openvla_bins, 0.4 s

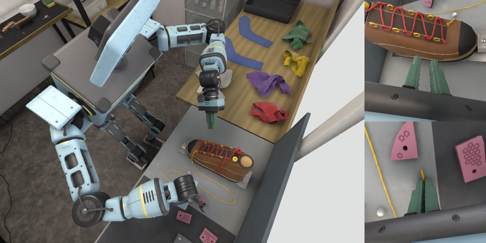R 20 325 809, 4 49 87, -46 78 -42, 3. L 133 23 829, 9 98 18, -66 -8 75, 17. Base. Camera 876, -4 -49 -87

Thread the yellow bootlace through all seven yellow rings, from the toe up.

127 116 106 127 127 125 0 128 128 128 128 128 128 39 128 128 128
